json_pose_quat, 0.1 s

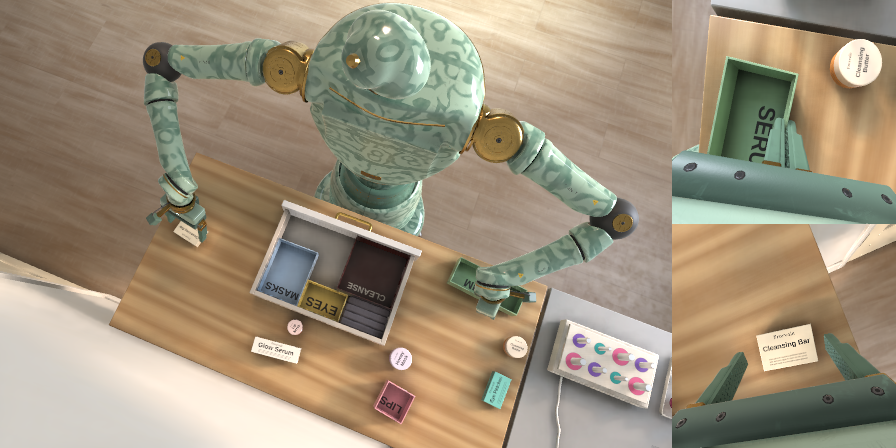R 462 -433 835, 34 -6 -94, -20 -98 0, 98. L 364 431 814, 5 34 -94, 99 -13 0, 2. Base. Camera 609 74 2094, -23 -9 -97, -35 94 -1
{"right": {"position": [0.462, -0.433, 0.835], "rotation": [0.015, 0.980, -0.097, 0.173], "gripper": 0.098}, "left": {"position": [0.364, 0.431, 0.814], "rotation": [0.113, -0.739, -0.651, -0.131], "gripper": 0.002}, "base": [0.000, 0.000, 0.000]}

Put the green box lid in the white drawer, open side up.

{"right": {"position": [0.462, -0.434, 0.835]}, "left": {"position": [0.364, 0.431, 0.820], "gripper": 0.000}}
